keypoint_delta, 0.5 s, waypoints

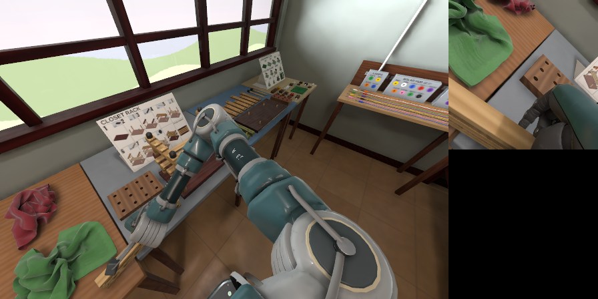R -297 612 184, -5 100 3, -85 -5 53, 16, tips 15 24 124, 15 68 126, 7 43 74, -10 40 66, -21 39 59. Base. Camera 668, 0 70 71, 100 0 0

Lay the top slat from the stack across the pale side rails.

R500500501487499506514501489t501515496i502485496m500500497r500500497l501501497 B500499500
